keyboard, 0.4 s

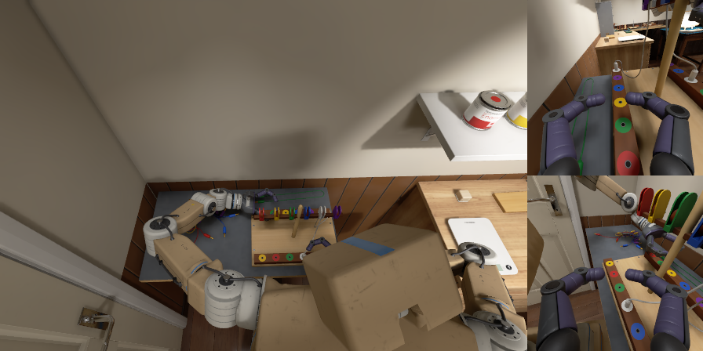R 137 855 285, -91 29 28, 30 0 95, 27, tips 0 -22 130, 0 21 131. L 60 920 500, 98 21 1, 0 6 -100, 26, tips 0 22 130, 0 -21 130. Base. Camera 1012, 0 82 57, 100 0 0

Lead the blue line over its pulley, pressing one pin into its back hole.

L> a53 r10 i27 e6 j12 x1
